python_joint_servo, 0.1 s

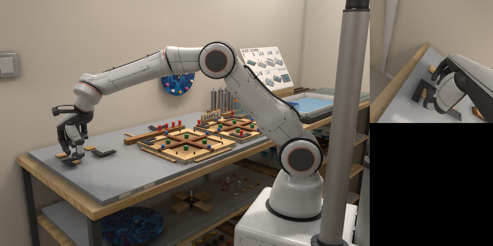R joints -18 36 73 -43 51 38, 804 176 877, 0 -1 -100, 96 -29 0, 15, tips 24 40 155, 25 93 156, 9 62 105, -14 57 94, -30 55 85. Torso joints 380. Base. Camera -116 979 1312, 48 -84 -26, -87 -49 -1
arm.servo_j([-0.310, 0.624, 1.274, -0.757, 0.888, 0.658])
arm.gripper.move(0.015)
arm.move_thumb(0.024, 0.040, 0.155)
arm.move_index(0.025, 0.093, 0.156)
arm.move_middle(0.009, 0.062, 0.105)
arm.move_ring(-0.014, 0.057, 0.094)
arm.move_little(-0.030, 0.055, 0.085)
torso.move(0.380)
base.move(0.000, 0.000, 0.000)

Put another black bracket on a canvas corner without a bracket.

arm.servo_j([-0.308, 0.622, 1.279, -0.750, 0.879, 0.663])
arm.move_thumb(0.024, 0.042, 0.155)
arm.move_index(0.025, 0.091, 0.156)
arm.move_middle(0.009, 0.062, 0.106)
arm.move_ring(-0.014, 0.057, 0.093)
